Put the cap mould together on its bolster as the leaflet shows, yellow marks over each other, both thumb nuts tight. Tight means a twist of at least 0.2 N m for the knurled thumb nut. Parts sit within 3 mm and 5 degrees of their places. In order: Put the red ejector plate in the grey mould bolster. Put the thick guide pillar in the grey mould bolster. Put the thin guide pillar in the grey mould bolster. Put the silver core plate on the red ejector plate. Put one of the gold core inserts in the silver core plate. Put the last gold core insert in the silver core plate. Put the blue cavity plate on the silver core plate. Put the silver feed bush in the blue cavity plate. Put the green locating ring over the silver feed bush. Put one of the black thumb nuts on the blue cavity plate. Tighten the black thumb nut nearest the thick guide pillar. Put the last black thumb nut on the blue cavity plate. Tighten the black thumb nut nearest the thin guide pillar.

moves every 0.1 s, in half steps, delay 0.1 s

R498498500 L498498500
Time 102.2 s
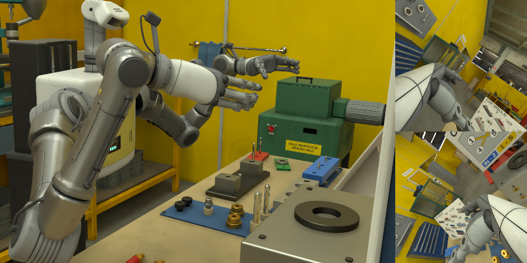C514 R518527493552511585580530447103t509490633i525612635m507613635r489613631e438593448 L573541662541517410410526464104t509510633i525388635m506387635r489387631e491613724

B499503499
B497512497
B494524495
B490535493
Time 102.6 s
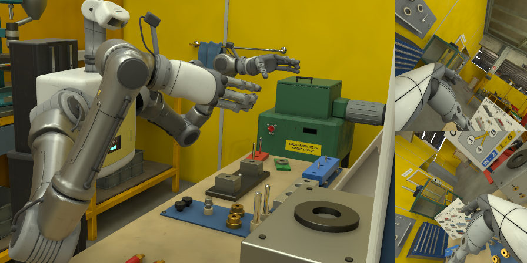C514 R518528494552511585579530447103t509490633i525612635m507613635r489613631e437593450 L573541663540518410410526465104t509510633i525388635m506387635r489387631e492613726

B487545490
B485554488
R497498504 B484560487
L499500504 B483563487
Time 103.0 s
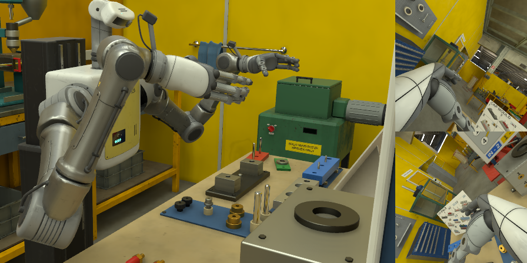C514 R515527513555511583578530445103t509490633i525612635m507613635r489613631e434593468 L576541680537517409409526467104t509510633i525388635m506387635r489387631e496613742

B483565486
B483563486
B484560487
B486554488
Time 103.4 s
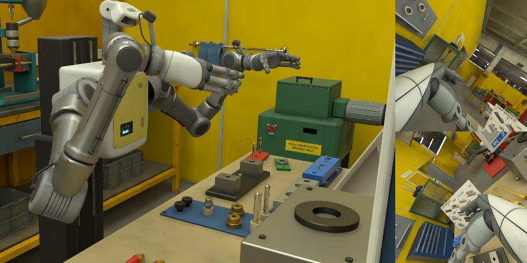C514 R514527538558511581575530441103t509490633i525612635m507613635r489613631e430593496 L581541702534517407408525471104t509510633i525388635m506387635r489387631e503613767

B488546490
B490535492
B493524495
B497512497
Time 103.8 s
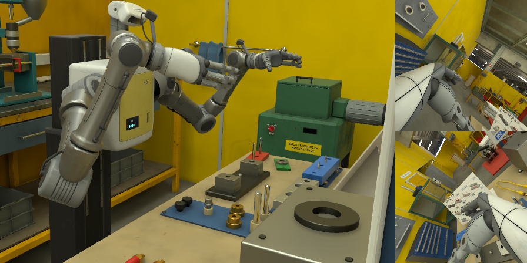C514 R513527554560511579574530439103t509490633i525612635m507613635r489613631e428593516 L585541717531517406407525474104t509510633i525388635m506387635r489387631e510613785

hold
hold
hold
hold
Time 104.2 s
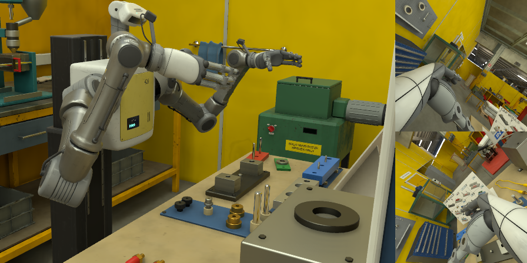C514 R513528554561511579573530439103t509490633i525612635m507613635r489613631e428593519 L586541717531518406407526474104t509510633i525388635m506387635r489387631e511613787

hold
hold
hold
hold
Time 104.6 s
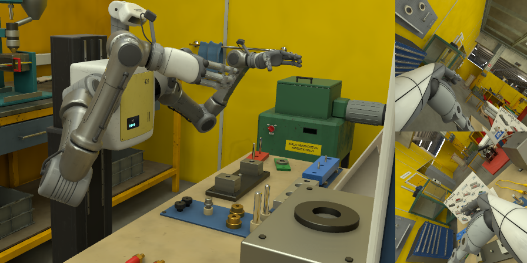C514 R513527555561511579573530439103t509490633i525612635m507613635r489613631e428593519 L585541717531517406407525474104t509510633i525388635m506387635r489387631e511613787

Ri498500500m499490500r500496501
Ri495500500m498463491r499475498
Ri493500500m499441467r499439478
Ri494500499m501449450r500437450
Rm501473460r502460445
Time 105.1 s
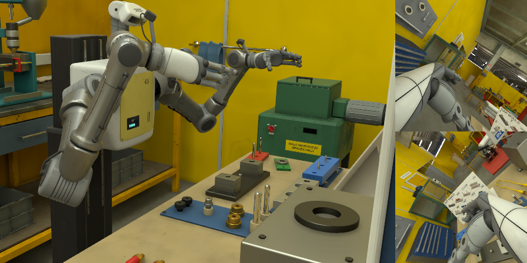C514 R513527555561511579573530439087t509490633i520612635m505574625r487583628e428593519 L585541717531517406407525474104t509510633i525388635m506387635r489387631e511613787

Rr502489462
Rm501498492r501501487
Rm501499494r500500496
R504502501500502502500t500504501i499501500 L497498493500502500500t500498501i500502501m500502500r500502500
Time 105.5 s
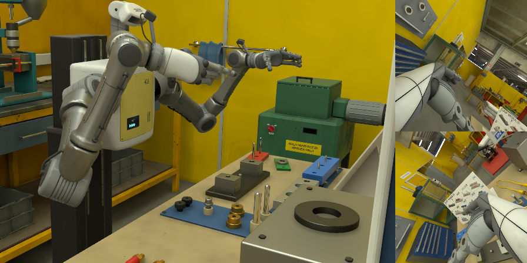C514 R513527555561511579573530439071t509490633i517608636m506547584r489543573e428593519 L585541717531517406407525474104t509510633i525388635m506387635r489387631e511613787

R520512502496508507500t501508501i499497500 L497500473502506502500t501494501i500506501m500506500r500506500
R538526502493514515500t502510501i500493500r500500499 L499504447504512503500t501491500i500509500m500509500r500509500
R558544498490522520500t502511500i500490500 L496506420505518503500t502490500i500508499m500511500r500511500
R568560487487530526500t502509500i500490500 L492506400507522506500t502490500m500511500r500511500
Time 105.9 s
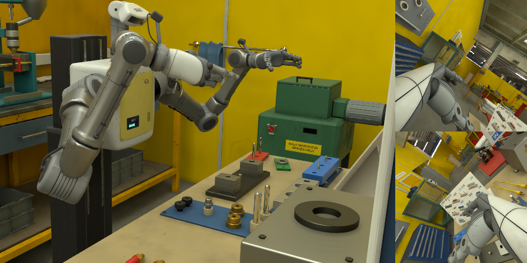C514 R517530555564517575569532435061t510497634i516604636m507547580r489543572e428590518 L585542711526519405405525479094t510504634i525395637m506393635r489393631e514612786

R567574473482538527500t502509500i500490500e508458489 L485506387509524506500t502490500i500505499m500511500r500511500e561472470
R558582457478544526500t502509500i500490500e508464491 L478508379511526504500t501495500i500507500m500506500r500505500e567470461
R541586441475544521500t502510500i500491500e499474494 L472508378513528505500t501496500m500505500r500505500e570466457
R525584430474544519500t502509500i500490500 L466510379516528503500t501496500i500506500m500504500r500504500e571460453
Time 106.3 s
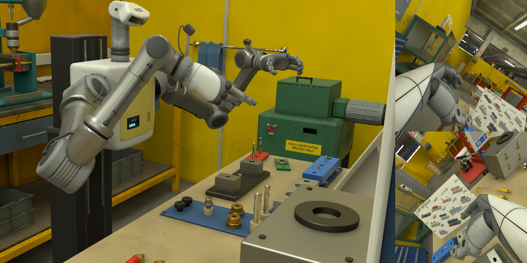C514 R532546549575537554544534417043t512509634i516591636m507547580r489543571e430582516 L583544688509526404402522497072t512492634i525403635m506406635r489405631e526606781

R507580418474544515500t502509500i500490500 L457512381518526502500t500498500i500501500m500501500e567460451
R492572411473542511500t501508500i500489500 L450516384522526502500t501488499i500507500m500503499e569460443
R477564405472538508500t501508500i500493499 L443520388524524501500t500499500i500502500m500501500e567460434
R466558405474534507500t501508500i500494499 L441526392527524499500t500493500i500505500m500503500e564460427
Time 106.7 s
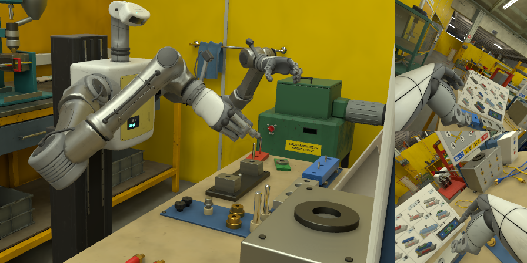C514 R536564531582553522513520403026t514520634i516579636m507547580r489543571e425579515 L574548662490538408403518518063t512488634i525408635m506409635r489409631e540598771

R461548414478528506500t500503499i501492498 L436532395529524498500t499504500i500499500m500500501e561456423
R460540428481524502500t500499500i500501500 L433542400533522497500e559454414
R468530448485518501500t500501500i499500500 L429552410540520494500m500499500e555452411
R478520469491510502500t500504500i500498500 L430564422547520491500
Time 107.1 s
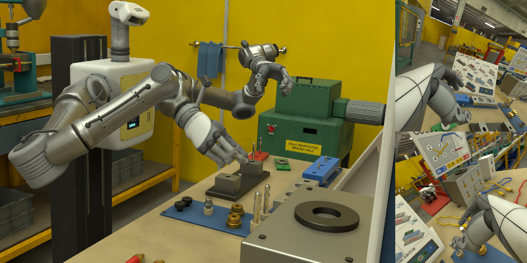C514 R529575512582557497493504400017t515526634i517571634m507547580r489543571e413579515 L561556640475556421408513538060t513486634i525411635m506410636r489409631e553589755

R488510487496504501500t501519495i502483495m500500498r500501497 L437580440556516487500
Rt500501500i500500501m499500500r501500500 L450592463563510482500
Ri499505502r500500501 L474596499566500477500
Rt498492503 L502588531563492472500e517448457
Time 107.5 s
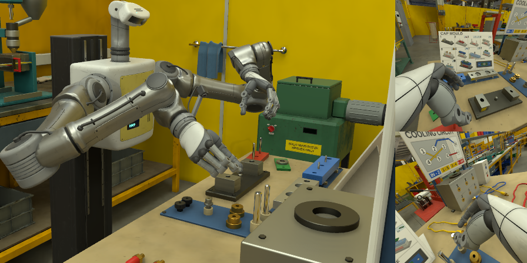C514 R526578507582557491488500401002t516537632i518563633m507547579r489544570e410579515 L548574628474584452414502551062t512488634i525410635m506410635r489409631e562577737

Rt499497501m500500501 L524568554555488472500e510460482
Ri500501500 L533548560544486476500e505448503
L531530549530488484500e501444513
R498498502 L521516535518492490500
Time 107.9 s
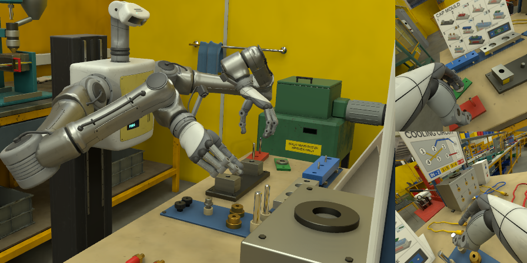C514 R526578507582557490488500401014t515529634i516572636m507547580r489544572e410579515 L552590638493599487410499544062t512488634i525410635m506410635r489409631e565566733

L510508518509496494500
hold
L498498502
hold
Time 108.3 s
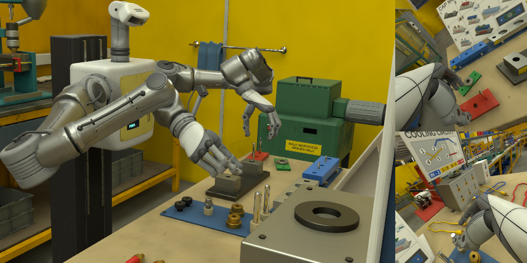C514 R526578507582557490488500401014t515529634i517572636m507547580r489544572e410580515 L555593643498600496408500540062t512488634i525410635m506410635r489409631e565562734

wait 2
R499496504 L499498504
R499494506
L497498504
L497498504
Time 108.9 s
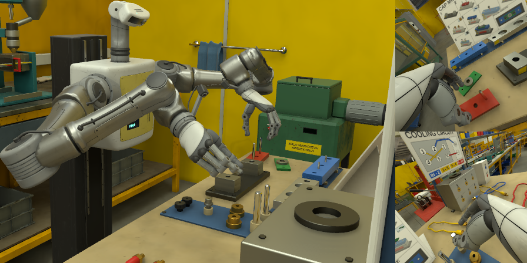C514 R526578507582557491488500401014t515529634i517572636m507547580r489544572e410579515 L555593643498600496408500540062t512488634i525410635m506410635r489409631e565562734

hold
hold
L500508502
L500522500
L498540500
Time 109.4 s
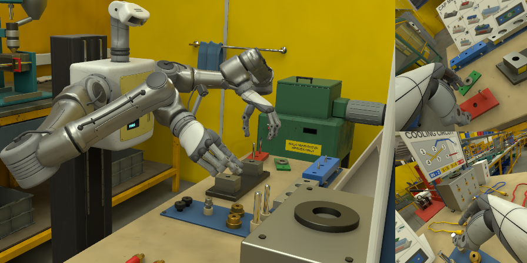C514 R526578507582557491488500401014t515529634i517572636m507547580r489544572e410579515 L555594643498600496408500540062t512488634i525410635m506410635r489409631e565562734

L498552498498500500500
L498558498
L496556497
L496546497
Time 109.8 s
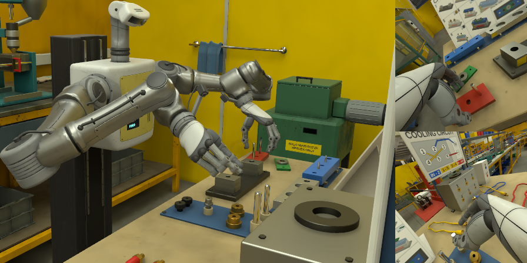C514 R526578507582557491488500401014t515529634i517572636m507547580r489544572e410579515 L555605642498600495408500540062t512488634i525410635m506410635r489409631e564568735

L498532500
L498518502
L498506502
hold
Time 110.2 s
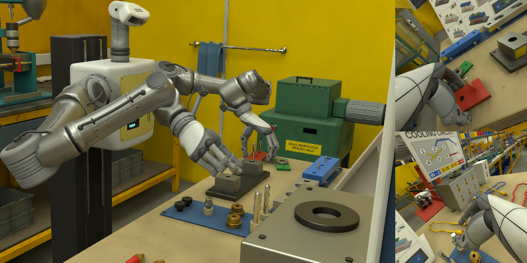C514 R526578507582557491488500401014t515529634i517572636m507547580r489544572e410579515 L555611641498600495408500540062t512488634i525410635m506410635r489409631e564572735

hold
Lt500498500i500501500r500501500
Lt501495500i500504500m500504500r500504500
Lt501492500i500508500m500507500r500508500
Lt502490500i500510500m500511500r500510500
Lt500499500i500506500m500508500r500506500
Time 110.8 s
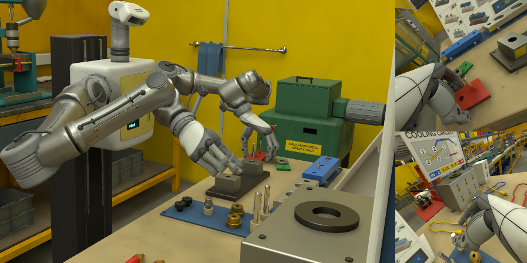C514 R526578507582557491488500401014t515529634i517572636m507547580r489544572e410579515 L555611641499600495408501540055t513484634i525414635m506412635r489413631e564572735

Lt500490499m500499500r500502500
Lt502475495i499511498m500501499r500503499
L499500504t504460488i499518495m500505498r500505499
Lt503462488i498519495m500507498r500506499
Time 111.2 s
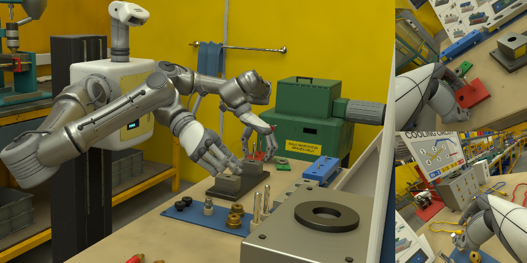C514 R526578507582557491488500401014t515529634i517572636m507547580r489544572e410579515 L555611641498600495409501540047t514480634i525417635m506416635r489417631e564573735

L502492502t504461488i498524495m500512498
L500480502t503462488i498524495
L497460495t503462488
L495442485500502500500t504461487
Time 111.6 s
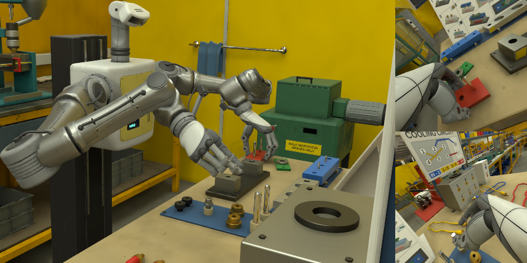C514 R526578507581557491488500401014t515529634i517572636m507547580r489544572e410579515 L555609641498600495408500540046t514480634i524418635m506417635r489417631e564572735

L488438459t503462488i499522495m500510498
L480440428500504500500t503463489e513456415
L471450404t503463489e510450392
L467462393500504500500t503464489i498521495m500509498e502454382
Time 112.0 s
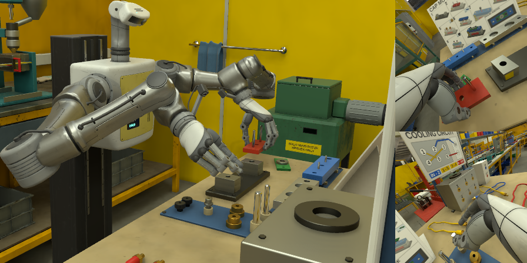C514 R526577507581557490488500401014t515529634i517572636m507547580r489544572e410579515 L552597630498600495409500542046t514480634i525418635m506417635r489417631e566564724

L463478390498504500500t503465489e493454384
L463486390498506500500t503465490e485464387
L461490390498506500500t503465490i498520496
L459498391498506500500t503465490
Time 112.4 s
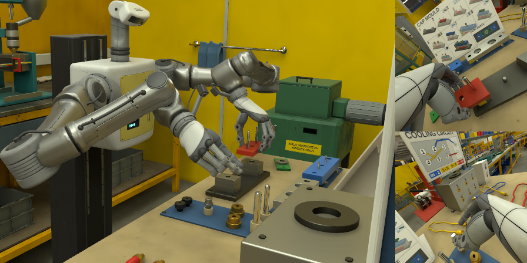C514 R526578507581557490488500401014t515529634i517572636m507547580r489544572e410579515 L545593606497600496411499545046t514480634i525418635m506417635r489417631e565554699

L461502400t503466490
L463508411498504500500t502466490i499520495
L471510433496504499500t502466490e473512435
L481512455t502466490e481520455
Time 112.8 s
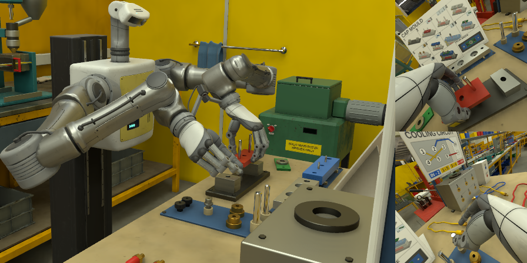C514 R526578507581557490488500401014t515529634i517572636m507547580r489544572e410579515 L537595585497600497412499548046t514480634i525418636m506417635r489417631e559553678

L490508478t502466490e489512475
L495502493t502466490
Lt502466490
Lt502466490
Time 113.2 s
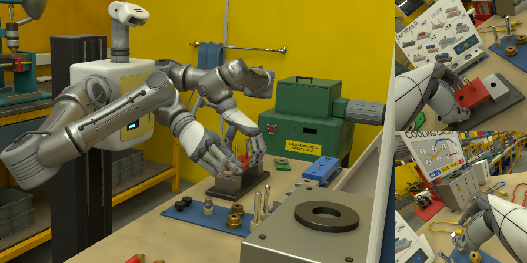C514 R526578507581557490488500401014t515529634i517572636m507547580r489544572e410579515 L535597580497600495412500548046t514480634i525418635m507417635r489417631e556554672

Lt502466490
L499498504504502499500t502466490
L499502506511502498500t502466490
L497506505511502498500t502466490
L497506504t502466490
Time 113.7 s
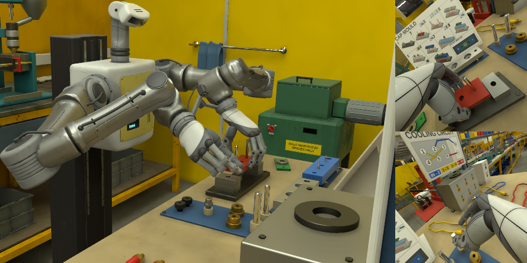C514 R526578507582557490488500401014t515529634i517572636m507547580r489544572e410579515 L535597580498600499413499549046t514480634i525418635m507417635r489417631e556554671

L498504502t502466490
L496502499t502466490
L496502499496500501500t502466490
L500502502491500504500t502466490
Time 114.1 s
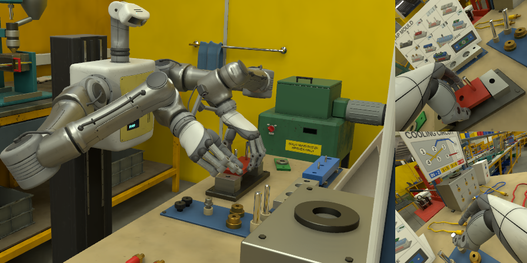C514 R526578507581557490488500401014t515529634i517572636m507547580r489544572e410579515 L535599580498600501413498549046t514480634i525418635m507417635r489417631e555554670

L501504504491500504500t502465490r500505499
L501506504t502465490
R498498502 L499508504t502466490
L499508504t502466490
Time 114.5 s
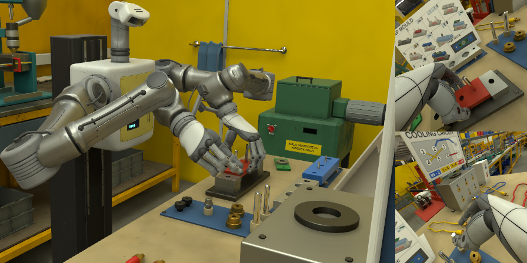C514 R526578508581557491488500401014t515529634i517572636m507547580r489544572e410579515 L535601580496600496413498550046t514480634i525418635m507417635r489417631e556557672

L499508504t502466490
L499508504t502465490
L499508504t502465490
L500508502t502465490
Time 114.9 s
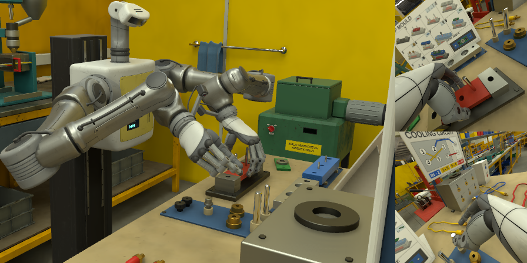C514 R526578507582557491488500401014t515529634i517572636m507547580r489544572e410579515 L535603580496600496413498550046t514480634i525418635m507417635r489417631e556558672

L500508502t502466490
L499508504t502466490
L497508504t502466490
L499508504t502465490
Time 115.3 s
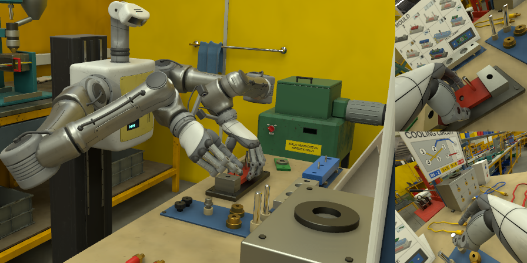C514 R526578507582557491488500401014t515529634i517572636m507547580r489544572e410579515 L535606580496600496413498550046t514480634i525418635m507417635r489417631e556559672

L500508502t502465490
L500506502t502465490
Lt502465490
Lt502465490
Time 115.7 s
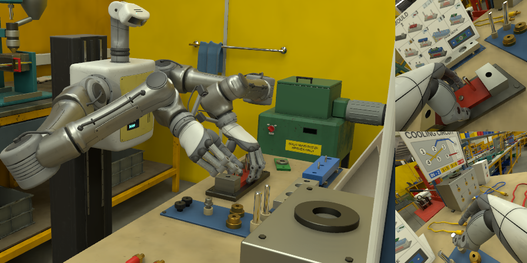C514 R526578507582557491488500401014t515529634i517572636m507547580r489544572e410579515 L535608580496600496413499549046t514480634i525418635m507418635r489417631e556560672

Lt502465490
Lt502467490i498519496
R502504502500508500500 L499502504t500483497i499509499m500504499r500502500
R507512504500520500500 Lt500501500i501500500m500500501r500499500
R515522507500534500500e568508498 Li500499500m500499500
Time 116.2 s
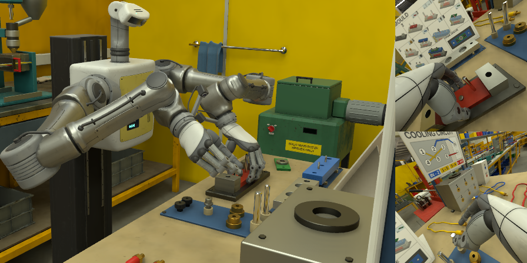C514 R526578507581557489486500401014t515529634i517572636m507547580r489544572e411580515 L535608580497600496413499550046t514480634i525418635m507417635r489417631e556560672

R519528508500544500500e588496498 Lr500499500e496512499
R519528508500544502500e586486497 Lt500500499i500499500m500498500r500499500
R513524507500534502500e567486500 L500498502i500499500m500498501r500498500
R507514504498520500500e542492503 L498486502t499504500i500494500m500493501r500495500
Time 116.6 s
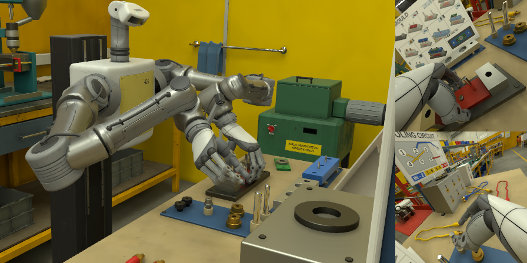C514 R529584507575557468460501408014t515528634i517572636m507547580r489544572e426579515 L535608580496600496413499550050t513483634i525416635m507417634r489416631e556561672

R502506502e518498502 L498468502t499509500i500490500m500488501r500492500
R497500504500502500500 L506446509495498503500t498511500i500489500m500487500r500490500
R497496504 L520432522489498506500t499507500i500494500m500493500
L543422541477498512500t500502500m500499500r500497500
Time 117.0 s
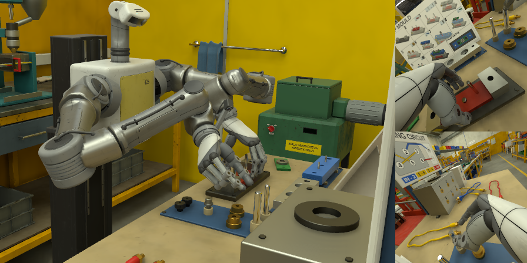C514 R530587507572557461452500412014t515528634i517572636m507547580r489544572e431578515 L536602581496600495413499549068t512491634i525407636m507406635r489408631e557558673

L565416560465498519500i500501500m500502500
L582416578456496524500m500502500e544534652
L588422588452496527500e532550664
L589432592450496526500e514562662
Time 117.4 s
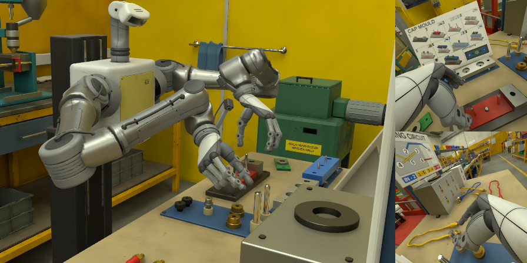C514 R530586507572557461452500412014t515528634i517572636m507547580r489544572e431578515 L548585591485595472412500548071t512493634i525406636m507405635r489405631e565559696

L589438594450496526500e498572659
L583448593450494524500
L574464589452494523500
L559484571461496519500
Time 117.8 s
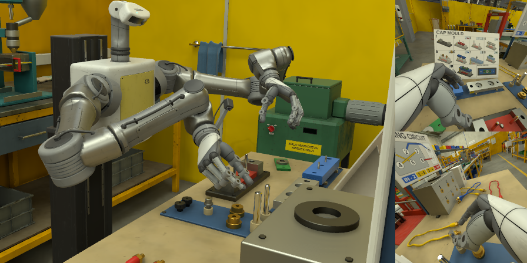C514 R530586507572557461452500412014t515528634i517572636m507547580r489544572e431578515 L565571609471575441411500545071t512493634i525406636m507405635r489405631e565571729

L541506549472498515500
L523512527484498509500
hold
L500502502
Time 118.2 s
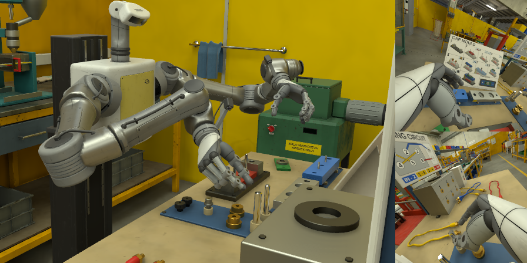C514 R530586507572557461452500412014t515528634i517572636m507547580r489544572e431578515 L574569619465559427410500543071t512493634i525406636m507405635r489405631e559582744

hold
hold
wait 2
R498498500
hold
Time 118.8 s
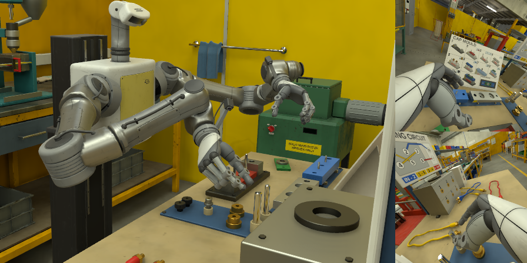C514 R530586507572557461452500412014t515528634i517572636m507547580r489544572e431578515 L574570619465557426410500543071t512493634i525406636m507405635r489405631e559583744

hold
R500500502
R506506499
R513512495500502502500e513496499
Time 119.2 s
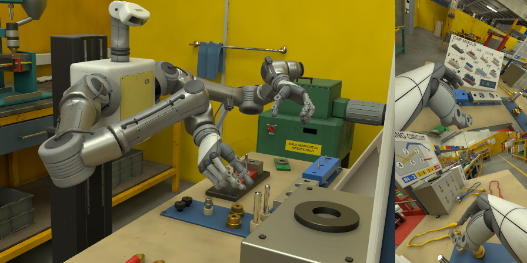C514 R530587507572557461452500412014t515528634i517572636m507547580r489544572e431578515 L574570619465557426410500543071t512493634i525406636m507405635r489405631e559583744

R520518490e520488500
R525520487e520486500
R521518488e518488502
R514512493e512492500
